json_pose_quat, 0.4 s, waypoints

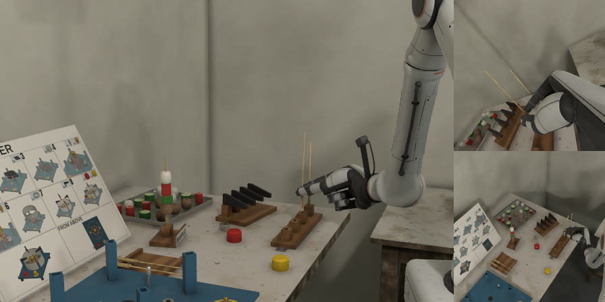R 341 -634 100, 89 -29 -34, -31 -95 -1, 0, tips 22 52 177, 22 81 179, 9 63 93, -14 60 83, -31 58 75. Base. Camera 354 877 522, 12 -97 -21, -99 -12 0
{"arm": {"position": [0.341, -0.634, 0.100], "rotation": [0.086, 0.808, -0.132, 0.568], "gripper": 0.000, "thumb": [0.022, 0.052, 0.177], "index": [0.022, 0.081, 0.179], "middle": [0.009, 0.063, 0.093], "ring": [-0.014, 0.060, 0.083], "little": [-0.031, 0.058, 0.075]}, "base": [0.000, 0.000, 0.000]}

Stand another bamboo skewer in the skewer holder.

{"arm": {"position": [0.342, -0.635, 0.100], "rotation": [0.086, 0.808, -0.132, 0.567], "thumb": [0.023, 0.059, 0.175], "index": [0.023, 0.074, 0.177], "middle": [0.009, 0.062, 0.095], "ring": [-0.014, 0.059, 0.085], "little": [-0.030, 0.057, 0.077]}}
